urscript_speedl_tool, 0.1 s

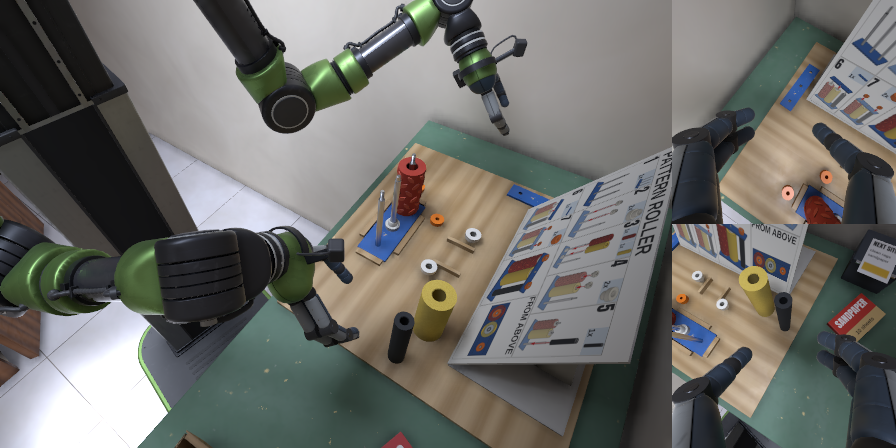R -7 489 248, 57 82 -4, -3 -3 -100, 72, tips 0 -45 146, 12 44 147, -12 44 147. L 312 476 648, 57 82 -7, -13 0 -99, 63, tips 0 41 145, 12 -40 146, -12 -40 146. Base. Camera 687, -3 78 62, 100 4 0

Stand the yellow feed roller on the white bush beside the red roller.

speedl(in_tool([0.191, -0.055, 0.118, 0.35, -0.11, -0.45]), a=5) # right
rq_move(111) # right
set_thumb([0.000, 0.000, 0.000]) # right
set_index([0.000, 0.000, 0.000]) # right
set_middle([0.000, 0.000, 0.000]) # right
speedl(in_tool([0.000, 0.000, 0.000, 0.00, 0.00, 0.00]), a=5) # left
rq_move(127) # left
set_thumb([0.000, 0.000, 0.000]) # left
set_index([0.000, 0.000, 0.000]) # left
set_middle([0.000, 0.000, 0.000]) # left
set_base([0.000, 0.000, 0.00])
